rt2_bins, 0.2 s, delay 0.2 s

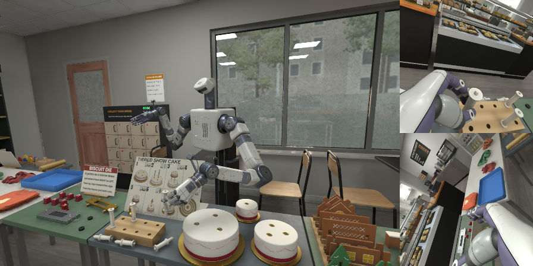R 348 -468 462, 81 58 -12, 53 -80 -28, 96, tips 15 -12 123, 21 106 124, 4 106 125, -13 107 122, -28 104 102. L 619 289 171, 46 -68 -58, -83 -56 0, 12, tips 15 -31 124, 23 -57 125, 7 -59 125, -10 -42 56, -22 -42 51. Base. Camera 1054 999 588, -66 -73 -16, -74 68 -4

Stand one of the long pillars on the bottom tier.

0 128 128 128 128 128 128 0 128 128 128 128 128 128 128 128 128 128 128 128 128 128 128 115 159 139 128 128 144 255 128 128 128 128 128 128 128 128 128 128 128 128 128 128 128 128 128 128
